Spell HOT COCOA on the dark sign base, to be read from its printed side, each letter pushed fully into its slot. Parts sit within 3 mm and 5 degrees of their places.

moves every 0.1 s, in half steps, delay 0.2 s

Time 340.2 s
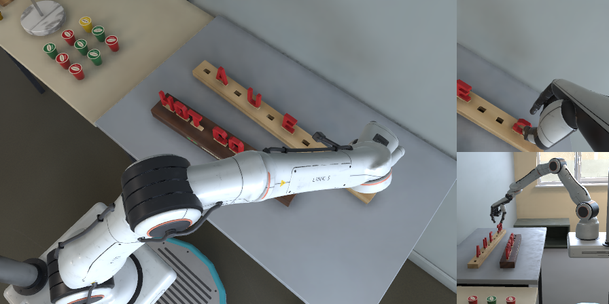C564 R583723353498599510569494573017t521540676i521594678m509562605r486558594l470555585e475621292

R496524499t500503500i500495500
R498518499t500503500i500495500
R500510500t500503500i501495500
Rt500504500i501495500
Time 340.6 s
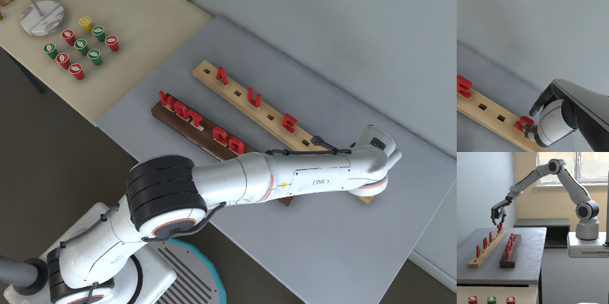C564 R583728353498599510568494573009t521544676i522588678m509562605r486558594l470555585e477623293

Rt500504500i501495500
Rt500504500i500495500
Rt500504500i500495500
Rt500502499i500497499
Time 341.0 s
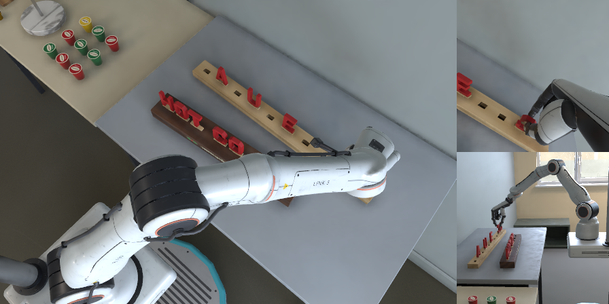C564 R583730353498599510569494573002t521549676i523582678m509562605r486558594l470555585e477623293

Rt501508497i502491496m500500498r500500497l500500498
Rt501514495i502485494m500500495r500500496l501500496
R496492499t502517495i503484494r500500496
R496484499m500500495r500500496l501501496
